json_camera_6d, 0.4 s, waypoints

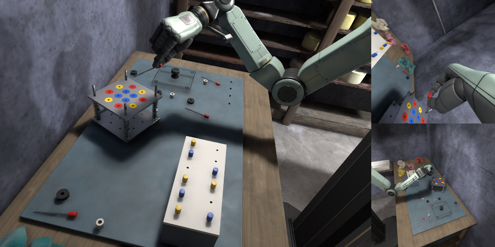R -78 -180 725, -63 68 39, -41 14 -90, 0, tips 17 42 149, 22 68 151, 8 53 81, -14 50 72. Base. Camera 1493, 12 -75 -66
{"arm": {"position": [-0.078, -0.180, 0.725], "rotation": [0.662, 0.725, -0.191, -0.410, 0.136, -0.902], "gripper": 0.000, "thumb": [0.017, 0.042, 0.149], "index": [0.022, 0.068, 0.151], "middle": [0.008, 0.053, 0.081], "ring": [-0.014, 0.050, 0.072]}, "base": [0.000, 0.000, 0.000]}

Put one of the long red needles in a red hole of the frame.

{"arm": {"position": [-0.118, -0.215, 0.705], "rotation": [0.589, 0.663, -0.461, -0.619, 0.004, -0.785], "gripper": 0.000, "thumb": [0.019, 0.051, 0.147], "index": [0.023, 0.060, 0.148], "middle": [0.008, 0.053, 0.078], "ring": [-0.014, 0.050, 0.070]}, "base": [0.000, 0.000, 0.000]}
